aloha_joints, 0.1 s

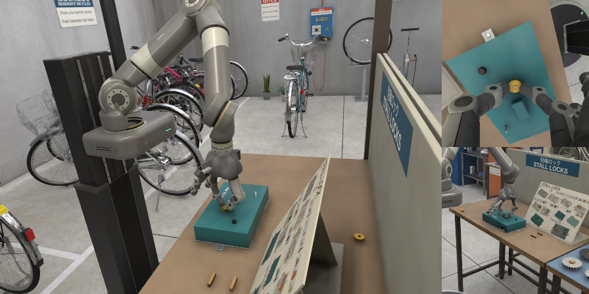R joints -43 50 -60 127 47 58 123, 458 -54 86, -6 2 -100, -94 32 7, 16, tips 0 -22 176, 30 111 167, 0 17 177, -30 112 167. Torso joints 851. Base. Camera 874 -759 599, -47 80 -38, 88 47 -10
[-0.757, 0.869, -1.055, 2.212, 0.826, 1.006, 2.151, 0.11, 0.000, -0.022, 0.176, 0.030, 0.111, 0.167, 0.000, 0.017, 0.177, -0.030, 0.112, 0.167, 0.851, 0.000, 0.000, 0.000]

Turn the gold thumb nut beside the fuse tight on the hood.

[-0.727, 0.804, -0.988, 2.216, 0.761, 0.907, 1.862, 0.15, 0.000, -0.026, 0.176, 0.030, 0.112, 0.167, 0.000, 0.021, 0.177, -0.030, 0.112, 0.168, 0.851, 0.000, 0.000, 0.000]
